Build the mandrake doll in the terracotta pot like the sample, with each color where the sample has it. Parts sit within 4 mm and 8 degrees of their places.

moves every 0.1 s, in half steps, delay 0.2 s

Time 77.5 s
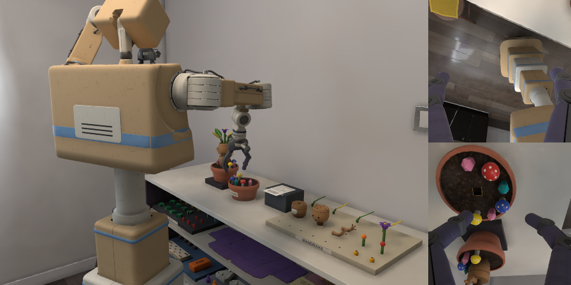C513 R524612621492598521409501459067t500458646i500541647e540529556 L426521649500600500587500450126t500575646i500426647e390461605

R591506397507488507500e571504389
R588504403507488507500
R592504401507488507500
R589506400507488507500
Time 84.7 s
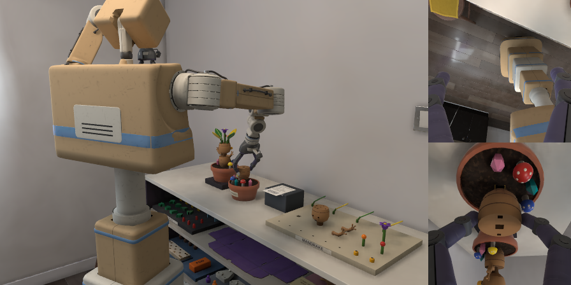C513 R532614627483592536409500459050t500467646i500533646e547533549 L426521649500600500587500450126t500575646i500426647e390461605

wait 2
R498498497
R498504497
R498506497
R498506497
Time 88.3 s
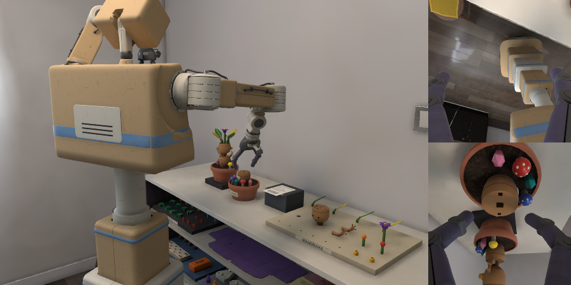C513 R532610627483592536409500459066t500458646i500541647e547531549 L426521649500600500587500450126t500575646i500426647e390461605

R501496494t500506500i500494500
R509498481t500512500i500488500
R521500461t500512500i500488500
R542502428497498500500t500512500i500488500
R560504404496496498500t500512500i500487500
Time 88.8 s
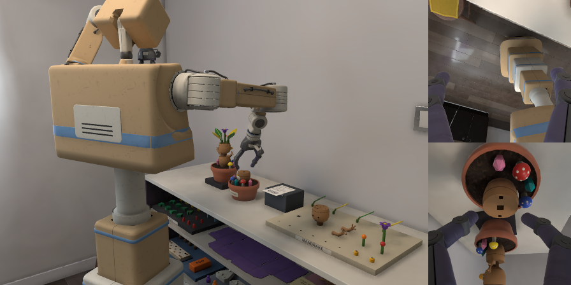C513 R535610623484592536409500459047t500468646i500532647e551531545 L426521649500600500587500450126t500575646i500426647e390461605

R571506386495494496500t500503500i500495499
R572506383492492496500t500508498i500487496
R573504382491490494500t500503499i500496499
R573504385492490496500t500509498i500489497
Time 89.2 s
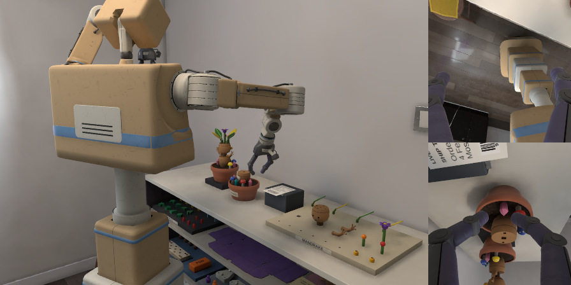C513 R547611604485593534410501456029t500477646i500522646e559531531 L426521649500600500587500450126t500575646i500426647e390461605

R575504384492492496500t500500501i500500501e519484420
R573506382491492494500t500506499i500491498
R573504385491492494500t500497501i500505502
R572504383490492497500i500505502
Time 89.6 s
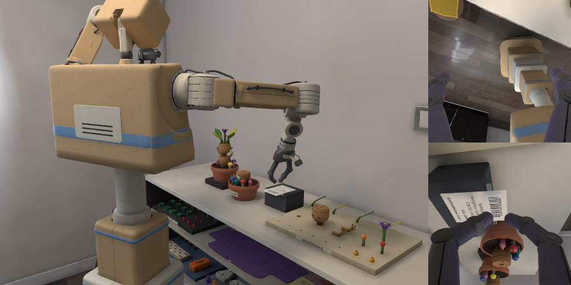C513 R565613577486595527414502449014t500483645i500514645e566527508 L426521649500600500587500450126t500575646i500426647e390461605

R571504386492492496500
R575504384491490494500
R573504385491490494500
R570508387492492496500
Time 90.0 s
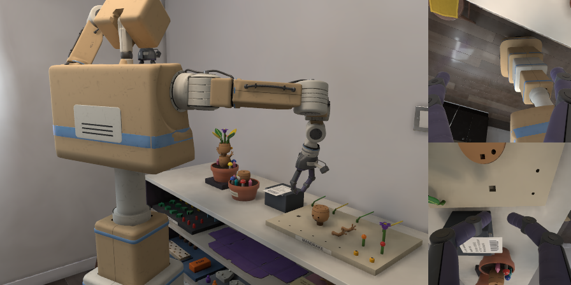C513 R579615555487597521417501445020t500481646i500518646e566526496 L426521649500600500587500450126t500575646i500426647e390461605

R567520394492494496500
R560536404493494497500
R541556434495496496500
R519566465498498497500
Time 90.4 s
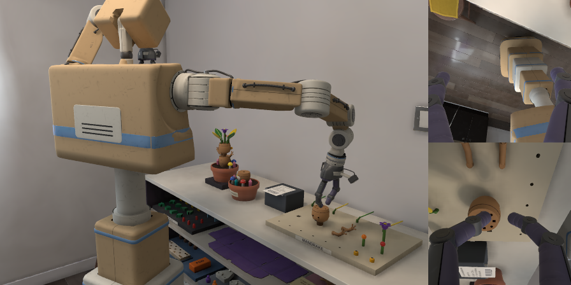C513 R594619532488598515420500440021t500481646i500518647e565526489 L426521648500600500587500450126t500575646i500426647e390461605

R504556488
R499536496
R496514501
hold
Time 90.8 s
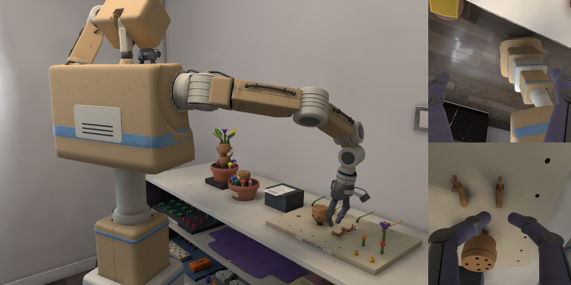C513 R599631525489598514421499439021t500481646i500518647e565532492 L426521649500600500587500450126t500575646i500426647e390461606

R497496500
hold
hold
hold
hold
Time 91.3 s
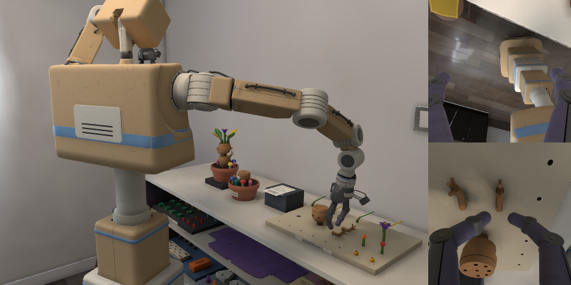C513 R599633525489598514421500439021t500481646i500518647e565533493 L426521649500600500587500450126t500575646i500426647e390461605

R496496501
R495494503
hold
R496496501
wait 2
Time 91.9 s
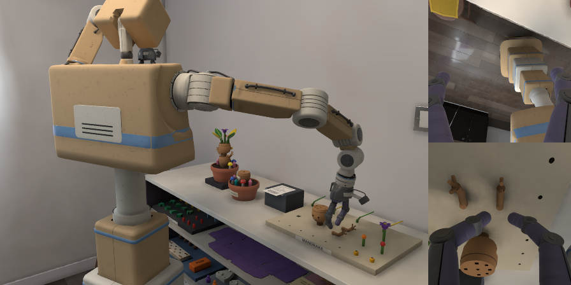C513 R599633525489598514421500439021t500481646i500518647e565533493 L426521649500600500587500450126t500575646i500426647e390461605

R496502498t500499500i500501500
R496510498
R496518498
R495522496
R496518498
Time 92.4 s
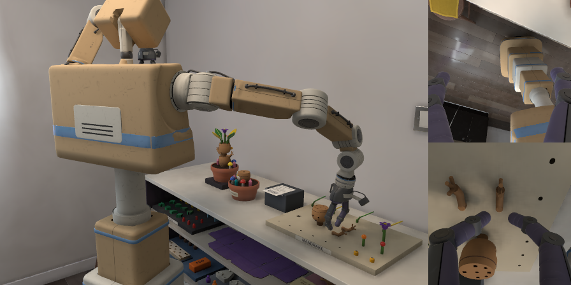C513 R599634525489598514421500439022t500480646i500519647e565534494 L426521649500600500587500450126t500575646i500426647e390461605

R496510498
R497502500
R496498498
hold
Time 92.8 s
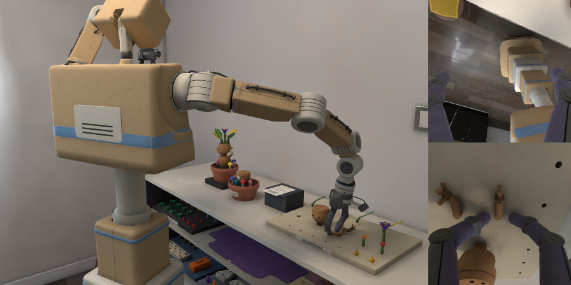C513 R599638525489598514421500439023t500480646i500519647e564536495 L426521649500600500587500450126t500575646i500426647e390461605

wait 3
R497498500t500504500i500495500
R498498501
Rt500504500i500495500
Rt500504500i500495500
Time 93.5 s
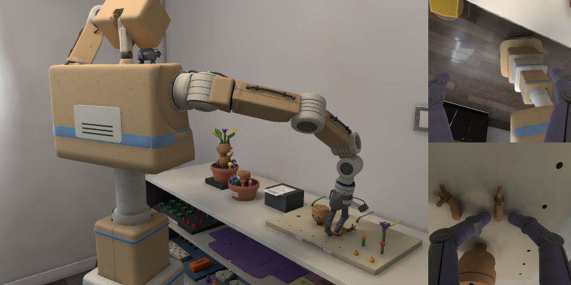C513 R599639525489598514421500439019t500482646i500518647e564537495 L426521649500600500587500450126t500575646i500426647e390461605

Rt500504500i500495500
Rt500504500i500495500
Rt500504500i500495500
R497496500t500502499i500495498
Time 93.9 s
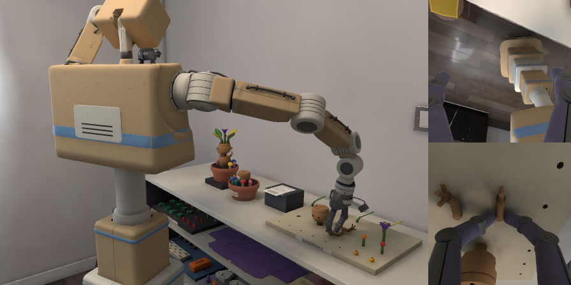C513 R599639525489598514421500439009t500487646i500513647e564537496 L426521649500600500587500450126t500575646i500426647e390461605

R497492500t500506497i500488495
R497484500t500511495i500482491
R497468500t500508496i500488494
R496448501t500505498i500494497
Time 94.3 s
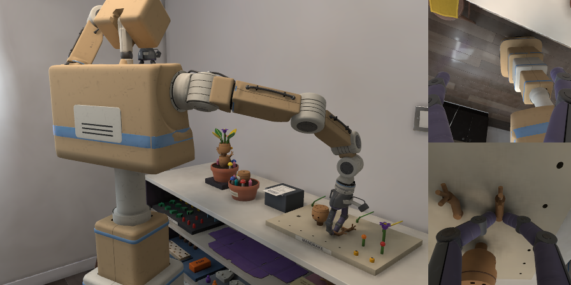C513 R599638525489598514421500439006t500488646i500511646e564537496 L427521649500600500587500450126t500575646i500426647e390461605

R488418511
R480398524500502500500e503448476
R459400553498504501500t500506498i500491497
R440418582498506501500t500507497i500489495
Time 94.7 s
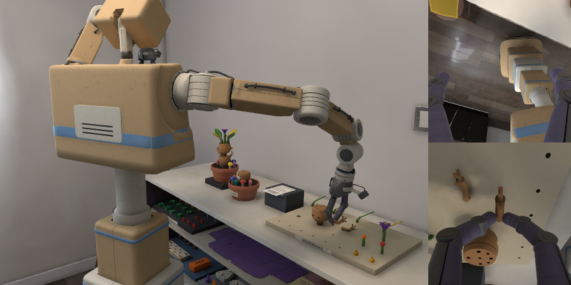C513 R598626527490598514421501439007t500488645i500511646e565531491 L426521648500600500587500450126t500575646i500426647e390461605

R428444602497506500500t500508497i500487495
R422464611497508500500t500509496i500485493
R419474614498508501500t500508497i500487495
R420476613500508500500t500507497i500490496
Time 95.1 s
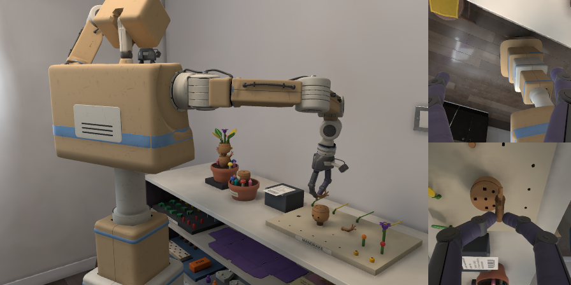C513 R584610548492599513417500444006t500488645i500510646e566523494 L426521649500600500587500450126t500575646i500426647e390461606

R420476613500508500500t500504498i500494497
R419476614500510500500e490484600
R419476614500510500500e479476608
R420476615500508500500i500493498e470478614
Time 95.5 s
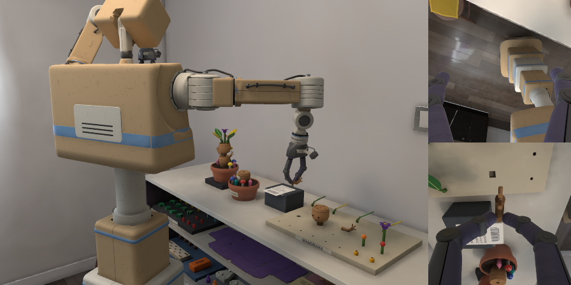C513 R568606571493599513414500449007t500488645i500511646e565522512 L426521649500600500587500450126t500575646i500426647e390461606

R422476614500508500500e457478616
R422476614500508500500e445480620 Le507502500
R420474613499510498500
R421478610499508498500
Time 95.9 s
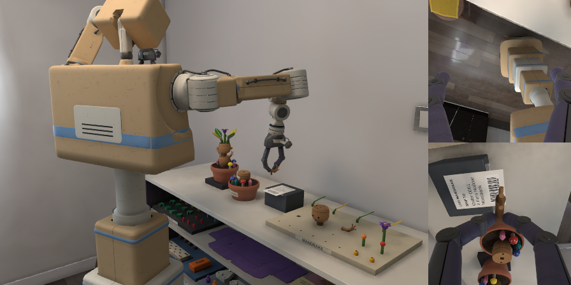C513 R554603593493599513411500454007t500488645i500511646e560518529 L426521649500600500587500451126t500575646i500426647e391461605

R425488605502506499500
R432498595502504499500
R452522563t500506498i500491496
R473540534t500507497i500489495
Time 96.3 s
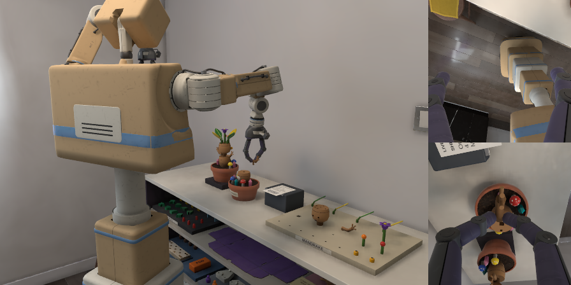C513 R537600618495599512409500459007t500488645i500511646e539517557 L426521649500600500587500450126t500575646i500426647e390461605

R491542511t500508497i500487494
R497532500t500507497i500489495
R499516496t500506498i500492497
Rt500504499i500494498
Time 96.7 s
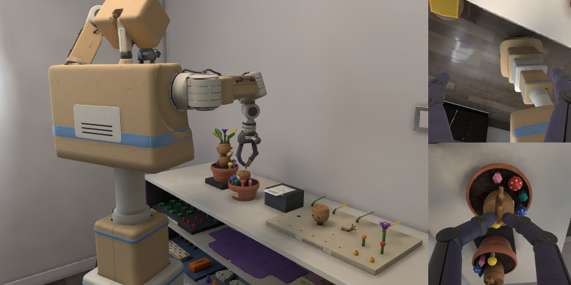C513 R534607623495599512409500459006t500488645i500510646e532522563 L426521649500600500587500450126t500575646i500426647e390461605

hold
hold
R499496496t500505498i500493497
hold
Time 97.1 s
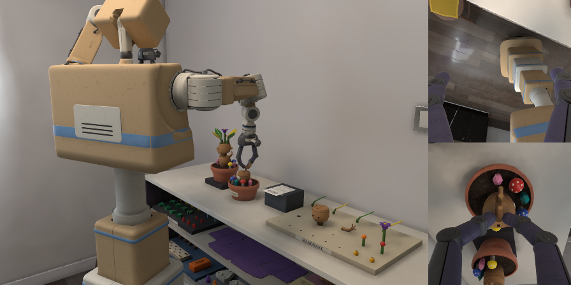C513 R534609623495599512409501459007t500488646i500511646e532523563 L426521649500600500587500450126t500575646i500426647e390461605

R500496493
R501498492
R500498493
hold
hold
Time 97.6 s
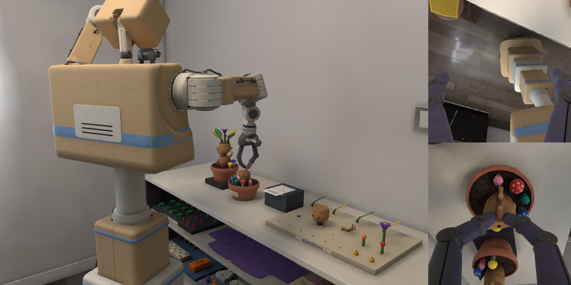C513 R534609623495599512409501459006t500488646i500511646e532523562 L426521649500600500587500450126t500575646i500426647e390461605

hold
R498500494498500501500
R498504494497498502500
R498506497
R498504497
R498502494
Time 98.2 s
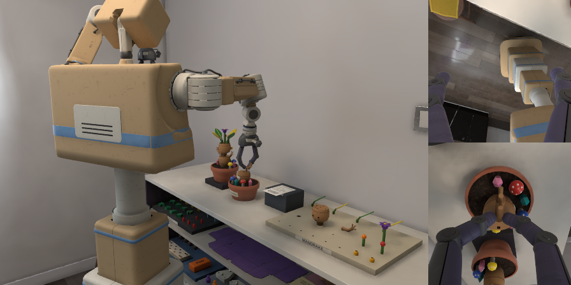C513 R534609622494599511409499458006t500488646i500511646e531524563 L426521649500600500587500450126t500575646i500426647e390461605

R498500494
R498500494
R497502495
R498502494
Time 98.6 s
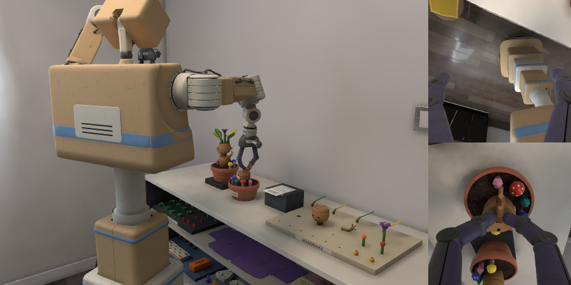C513 R534611623494599511409499458006t500488646i500511646e530524563 L426521649500600500587500450126t500575646i500426647e390461605

R498502494
R498504494t500506498i500491497
R499496496t500508497i500489496
Rt500509496i500487495
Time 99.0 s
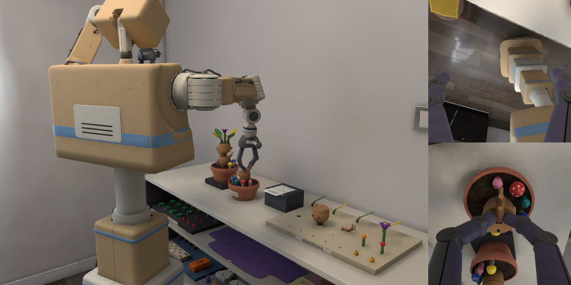C513 R534611623494599511409499458006t500488645i500511646e530525563 L426521649500600500587500450126t500575646i500426647e390461605

R498494497
hold
hold
hold
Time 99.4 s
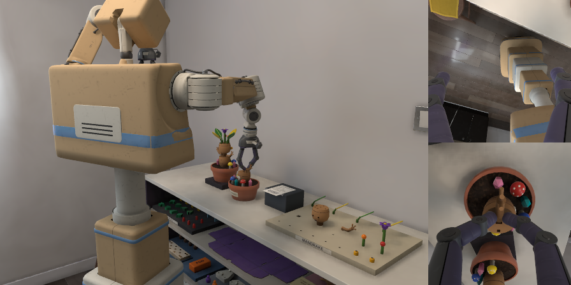C513 R534611623494599511409499458006t500489645i500511646e530525564 L426521649500600500587500450126t500575646i500426647e390461605

Rt500508497
R498500494t500505498i500492497
R498504494
R498506494
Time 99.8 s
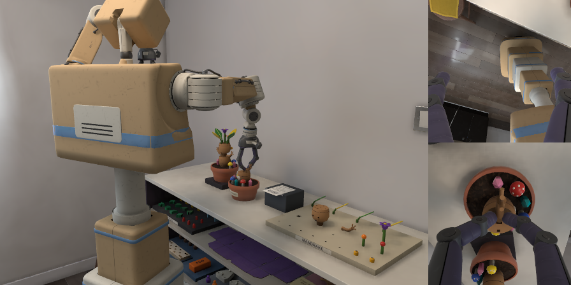C513 R534611623494599511409499458006t500489645i500511646e530525564 L426521649500600500587500450126t500575646i500426647e390461605

R497506495
R497504495
hold
hold
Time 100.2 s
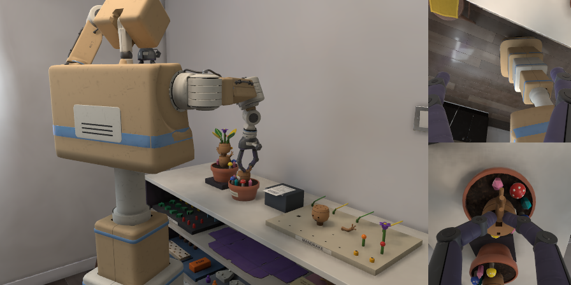C513 R534613623494599511409499458006t500488645i500511646e530526564 L426521649500600500587500450126t500575646i500426647e390461605

hold
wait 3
R495498493
hold
hold
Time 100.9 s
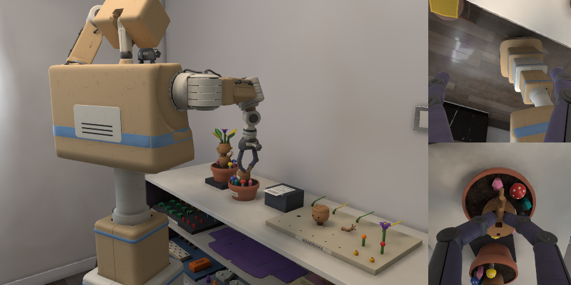C513 R534613623494599511409499458006t500488645i500511646e530526564 L426521649500600500587500450126t500575646i500426647e390461605

R499496496
Rt500504499i500494498
Rt500501500i500498500
R497496495t500499500i500501500
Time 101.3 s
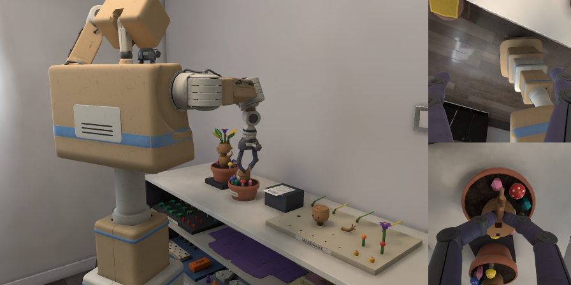C513 R534613623494599511409499458006t500488645i500511646e530526564 L426521649500600500587500450126t500575646i500426647e390461605

Rt500497500i500503500
R498496494t500495499i500506499
R498496494t500494500i500506500
R498492494t500497500
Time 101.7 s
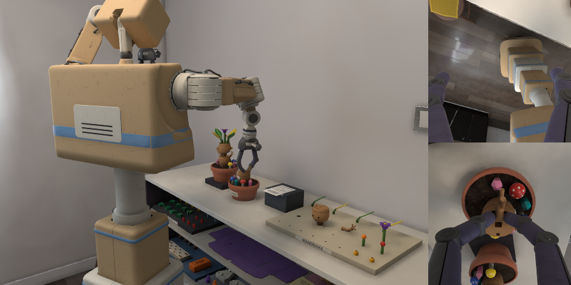C513 R534613623494599511409499458011t500486646i500513647e530526564 L426521649500600500587500450126t500575646i500426647e390461605

R498476494
R500456493
R507442485500502500500
R519444472497510500500t500499501
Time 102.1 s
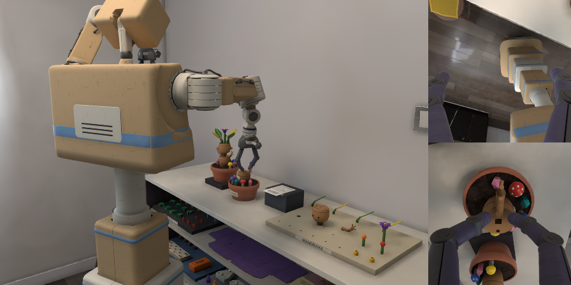C513 R534609622494599511409499458020t500482646i500518647e531523563 L426521649500600500587500450126t500575646i500426647e390461605

R541466444494530502500e549474465
R563492419492550503500e566480444
R572508408491572501500e568494437
R575518405490588503500e558504440
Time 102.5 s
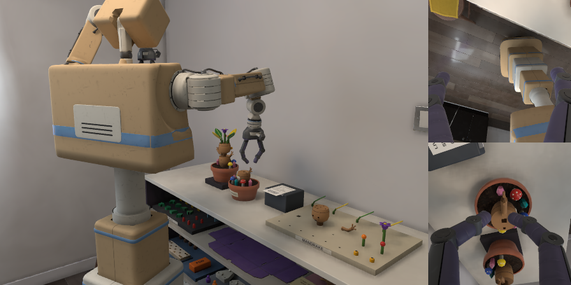C513 R542602613496599509403498477021t500481646i500518647e542517554 L426521649500600500587500451126t500575646i500426647e390460605

R573520406490596503500e547506442
R571520410490596500500e541506447
R571520410490596497500e529506450
R571520410490596497500e528506453
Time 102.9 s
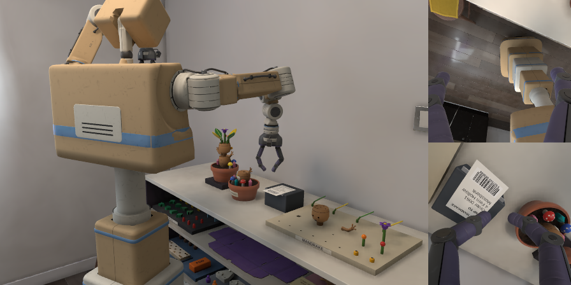C513 R557606596498600505406497534021t500481647i500518647e552517544 L426521649500600500587500450126t500575646i500426647e390460605

R570520412492594496500e524512454
R572522408493596493500
R571520410494594492500
R573518412496594491500
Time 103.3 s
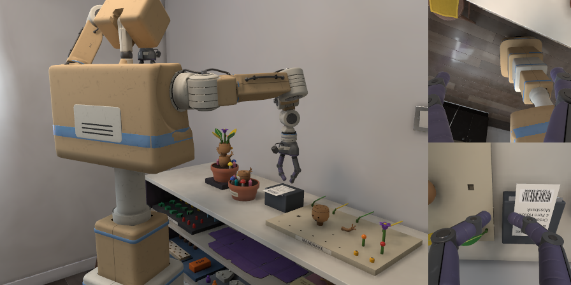C513 R574612575503600498458503590021t500481647i500518647e561520528 L426521649500600500587500450126t500575646i500426647e390461605

R571520410496594488500
R570520412498594487500
R571520410498596484500
R571520413498590484500
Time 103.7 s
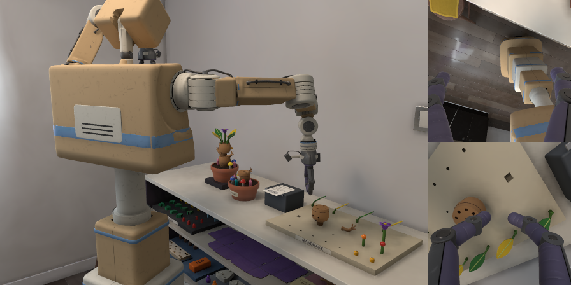C513 R588616558506600493517506598021t500481647i500518647e563523521 L426521649500600500587500450126t500575646i500426647e390461605

R568524415500578486500
R561532423501562487500
R544544442501538492500
R526550464501516494500
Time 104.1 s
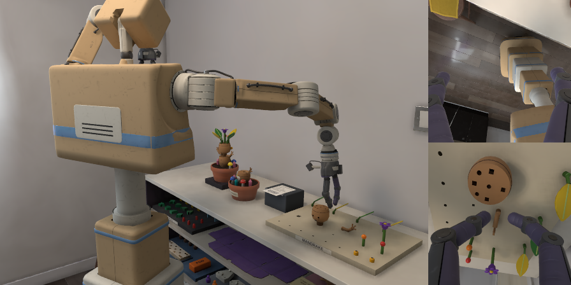C513 R604621540509599487571502570021t500481647i500518647e565528514 L426521649500600500587500450126t500575646i500426647e390461605

R511544485500504497500
R500528497
R496512498
hold
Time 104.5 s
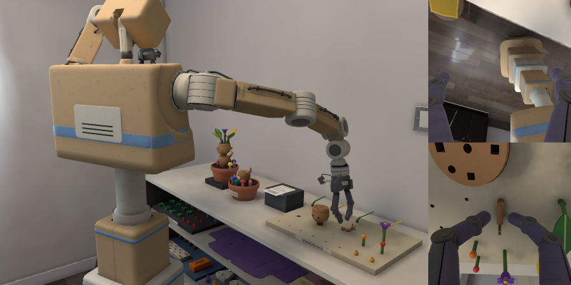C513 R610632533510599486580500561021t500481647i500518647e563536516 L426521649500600500587500450126t500575646i500426647e390461605

hold
hold
hold
hold
R494496502
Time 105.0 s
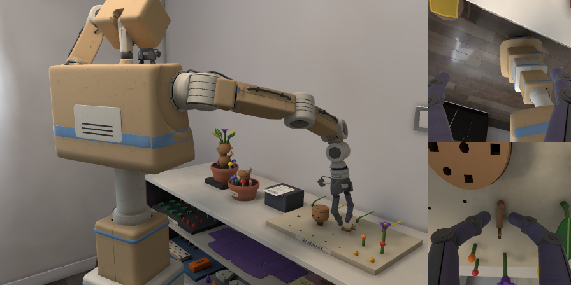C513 R610633533511599487579500561021t500481647i500518647e563537516 L426521649500600500587500450126t500575646i500426647e390461605

R493494505
hold
hold
hold
R495502496
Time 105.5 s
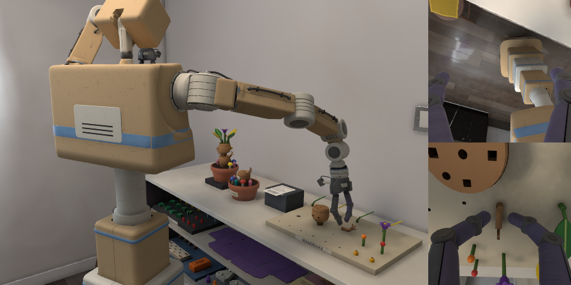C513 R609633534511599487579500561021t500481647i500518647e563537517 L426521649500600500587500450126t500575646i500426647e390461605

R495510496
R496518498
R497522500
R496516501
R496508501
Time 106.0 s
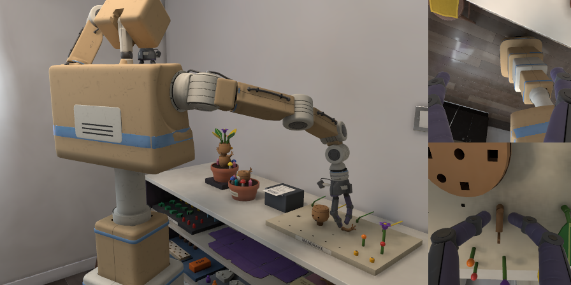C513 R610636534510599486579500561021t500481647i500518647e561541520 L426521649500600500587500450126t500575646i500426647e390461605

R496502498
hold
hold
Rt500501499
